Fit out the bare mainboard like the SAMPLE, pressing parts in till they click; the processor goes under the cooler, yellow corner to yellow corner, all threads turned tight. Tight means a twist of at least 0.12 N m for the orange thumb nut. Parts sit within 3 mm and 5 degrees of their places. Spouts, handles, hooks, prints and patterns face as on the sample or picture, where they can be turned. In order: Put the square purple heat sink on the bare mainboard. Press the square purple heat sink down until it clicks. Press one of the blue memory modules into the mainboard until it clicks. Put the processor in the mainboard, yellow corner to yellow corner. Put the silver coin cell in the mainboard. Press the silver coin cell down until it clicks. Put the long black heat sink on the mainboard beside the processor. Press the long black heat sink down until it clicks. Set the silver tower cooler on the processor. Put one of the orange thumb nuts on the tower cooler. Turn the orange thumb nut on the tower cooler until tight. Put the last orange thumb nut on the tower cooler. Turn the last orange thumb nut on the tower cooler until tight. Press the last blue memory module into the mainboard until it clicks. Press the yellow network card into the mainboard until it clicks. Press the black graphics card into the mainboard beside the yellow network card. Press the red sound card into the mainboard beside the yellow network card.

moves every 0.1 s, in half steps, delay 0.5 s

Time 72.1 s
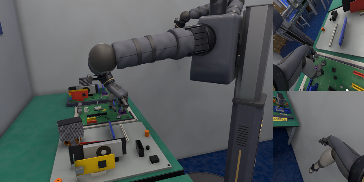C515 R557518600500600500420500561096t515488623i521606624m504606625r487607622l472604602e654452570 L473582458499600500412499548013t518473607i517433608m506457574r490460566l478461559e469512401

Lt489462475i507484489r497429486l483432496
Lt489482488m501484489l493468488
Lt495497499i498507507m501500500r500491492l498491494
Lt497514510i491538525m499538518r501520512l500504503
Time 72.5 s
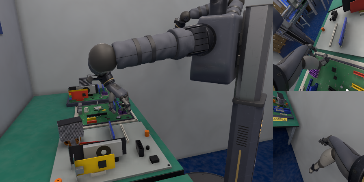C515 R557518600500600500420500561096t515488623i521606624m504606625r487607622l472604602e654452570 L473582458499600500412499548023t561443603i518385615m503426622r488449605l479458581e469512401

Lt490529514i491569527m500586505r504570513l507535512
Lt478541508i495573514m502592468r506594479l517570494
Lt469542496i500553500m503558452r506570452l517564467
Lt477528493i501524496m502518467r503527455l504537460
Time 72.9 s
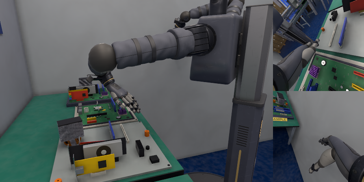C515 R557518600500600500420500561096t515488623i521606624m504606625r487607622l472604602e654452570 L473582458499600500412499548027t559397574i526359600m504352607r483361603l458386593e469512401

Li500504499l505508476
Lt494504498i500499500m500501494r500500492l504501493
Lt496502498i500503499m500500496l502499495
L498508500t497502499
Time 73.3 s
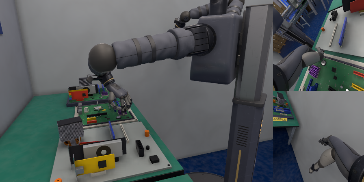C515 R557518600500600500420500561096t515488623i521606624m504606625r487607622l472604602e654452570 L473582458499600500412499548000t541431588i516437628m505449598r488449600l473442597e469512401

L498514500i500501500
L498516500498500498500
L500514500
L502514498
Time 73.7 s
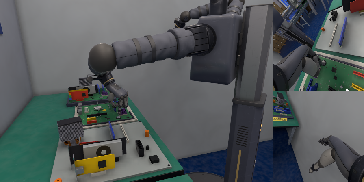C515 R557518600500600500420500561096t515488623i521606624m504606625r487607622l472604602e654452570 L473582458499600500412499548000t524454581i517450625m506457576r490460567l477462563e469512401

L502514498
L502514498
L500520498i500499500
L500524498
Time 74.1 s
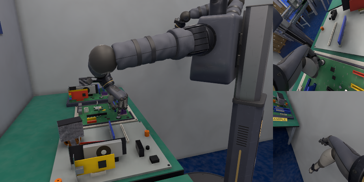C515 R557518600500600500420500561096t515488623i521606624m504606625r487607622l472604602e654452570 L472585458500600499412500548000t521455580i517452625m506456574r490460566l478461559e469513402

L498528498i499496501
L496528498i499495502
L492528500i499493503
hold
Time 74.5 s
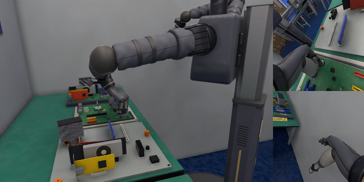C515 R558518600500600500420500561096t515488623i521606624m504606625r487607622l472604602e654452570 L473586458500600499412500548000t521455580i518455624m506456574r490460566l478461559e469514402

Li498491503
L492524500i498491503
L492510500i498490503
L494492500
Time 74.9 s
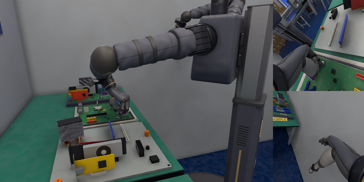C515 R558518600500600500420500561096t515488623i521606624m504606625r487607622l472604602e654452570 L474586457500600499412500548000t521455580i518458622m506456574r490460566l478461559e470514402

L496482498i498490503
L500478498i499496502
L504484500
Li500502500
Li501506498
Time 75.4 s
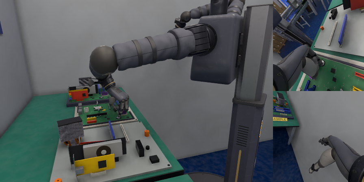C515 R558518600500600500420500561096t515488623i521606624m504606625r487607622l472604602e654453570 L473586458499600499412500548000t521455580i518454623m506456574r490460566l478461559e469514402

hold
hold
hold
Lt500500502i499495502m500500501
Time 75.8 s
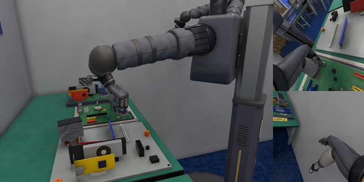C515 R558518600500600500420500561096t515488623i521606624m504606625r487607622l472604602e654452570 L473582457500600500412500548000t521455580i516446626m506456574r490460566l478461559e470513401

Lt499501515i498481505m499499512
Lt497517537i500463505m499491532
Lt495545540i504456501m499462546
Lt495553524i504465497m501441535l501500500
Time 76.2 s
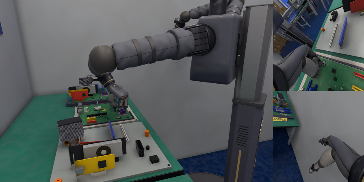C515 R557518600500600500420500561096t515488623i521606624m504606625r487607622l472604602e654452570 L473582457500600500412500548000t521456580i518454624m506456574r490460566l478461559e470513401

Lt498537506i503478496m501457517
Lt499517498i504486496m501473501
hold
hold
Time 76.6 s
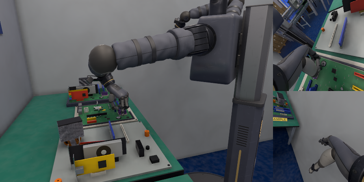C515 R557518600500600500420500561096t515488623i521606624m504606625r487607622l472604602e654452570 L473583457500600500412500548010t519464609i516426629m505452600r490460566l478461559e470513401

Li501496499m500498500
hold
hold
L500490500t500496501i500501500m500502500
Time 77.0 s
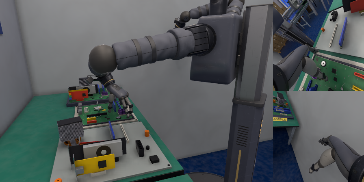C515 R557518600500600500420500561096t515488623i521606624m504606625r487607622l472604602e654452570 L473583457500600500412500548096t515511623i522398626m506397626r490460566l479461559e470513401

L500482498t500485501i500510501m500510500
L503482488t500484501i500514501m500512500
L507484478500498500500t500488500i500513500m500512500
L512488469500494500500t500488500i500511500m500512500
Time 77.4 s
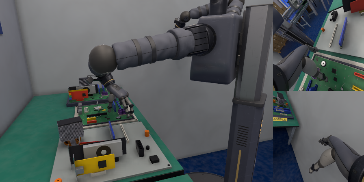C515 R557518600500600500420500561096t515488623i521606624m504606625r487607622l472604602e654452570 L473583457500600500412500548096t515512623i523395624m506394625r490460566l479461559e470513401

L514490461500492500500t500486500i500512500m500512500
L516492455500488500500t500485500i500512500m500512500
L517492451500486500500t500489500i500511500m500512500
L519492449500484500500t500492500i500511500m500512500
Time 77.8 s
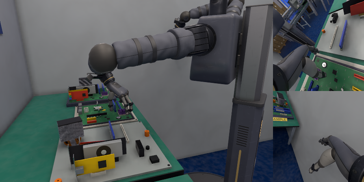C515 R557518601500600500420500561096t515488623i521606624m504606625r487607622l472604602e654452570 L474579456500600500412500548076t515497624i523407626m506404625r490460566l479461559e470512399

L519492449500482500500t500498500i500505500m500507500
L517492449500482498500t500498500i500504500m500505500
L517492451500482498500t500496499i500503499m500502499
L517494451500482500500t501485496i500509498m500507497r500499498l500500498
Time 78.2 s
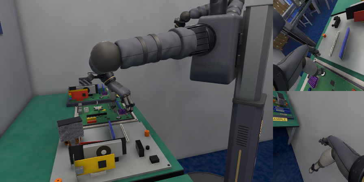C515 R557518600500600500420500561096t515488623i521606624m504606625r487607622l472604602e654452570 L477577447499600500409500541045t515481624i523422625m506420625r490460566l479461559e474510390

L519492449500482500500t500496499i500502499m500502499r500499500l501500500
L519492449500482500500t501491498i500505499m500506499r500500498l500500498
L517492451500482500500t500508502i500496501m500498502r500500501l500500501
L517492451500482500500
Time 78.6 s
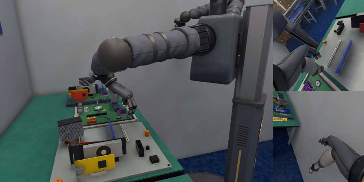C515 R557518600500600500420500561096t515488623i521606624m504606625r487607622l472604602e654452570 L481575435500600500404500528031t515476624i523430625m506430625r490460566l479461559e481508377

L517492449500482500500r500500502
L519494449500482500500e554488461
L519494449498482500500e556492465
L517492449500482498500
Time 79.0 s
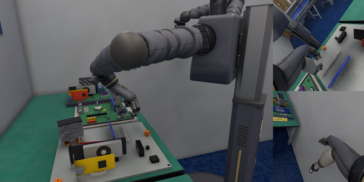C515 R557518600500600500420500561096t515488623i521606624m504606625r487607622l472604602e654452570 L485574424500600500401500514015t516466622i523436624m506435624r490460564l479461558e491504366

L517494449500482498500
L519496449500482500500
L519498451498482500500
L517500453498486500500
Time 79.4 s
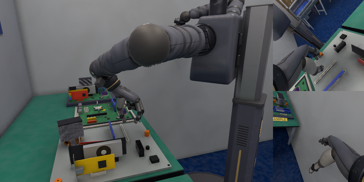C515 R557518600500600500420500561096t515488623i521606624m504606625r487607622l472604602e654453570 L488572413499600500400499500028t515475624i523432625m506432625r490460566l478461559e503501356

L514504455500490500500
L514510459500492500500
L512514467e526500493
L507520480
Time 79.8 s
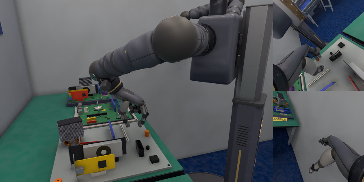C515 R557518600500600500420500561096t515488623i521606624m504606625r487607622l472604602e654453570 L492571401500600500401500486028t515475624i523432625m506432625r490460566l478461559e516498350

L502522492
L500520498
L500516502
L500508502
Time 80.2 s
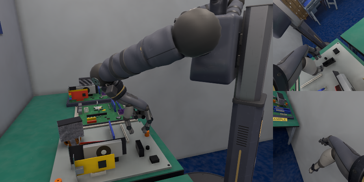C515 R557518600500600500420500561096t515488623i521606624m504606625r487607622l472604602e654453570 L496572392500600500402500479028t515475624i523432625m506432625r490460566l478461559e526495347

hold
hold
hold
hold
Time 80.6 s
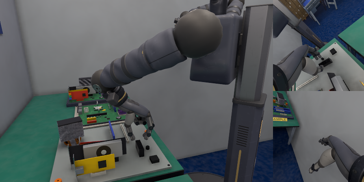C515 R557518600500600500420500561096t515488623i521606624m504606625r487607622l472604602e654453570 L496577390500600500402500479028t515475624i523432625m506432625r490460566l478461559e527495346

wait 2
L498514498500498500500
L498528498
L498530500
L498522500
L500512500
hold
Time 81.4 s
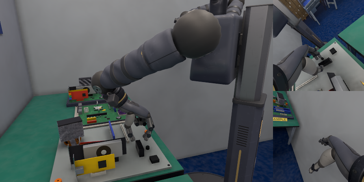C515 R557518600500600500420500561096t515488623i521606624m504606625r487607622l472604602e654453570 L496577390500600500402500479028t515475624i523432625m506432625r490460566l478461559e526495347

hold
hold
hold
hold
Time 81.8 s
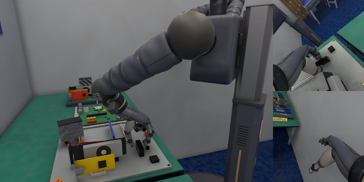C515 R557518600500600500420500561096t515488623i521606624m504606625r487607622l472604602e654453570 L496583390500600500402500478028t515475624i523432625m506432625r490460566l478461559e523496347

L498500502
hold
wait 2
Lt500495500i500504500m500505500
hold
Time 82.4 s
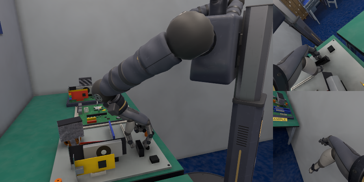C515 R557518600500600500420500561096t515488623i521606624m504606625r487607622l472604602e654453570 L496584390500600500402500478028t515475624i523432625m506432625r490460566l478461559e523496347

Lt500495500i500504500m500505500
Lt500496500i500504500m500505500
Lt500497500i500504500m500505500
Lt500496500i500504500m500505500
Lt499501500i500504500m500500499
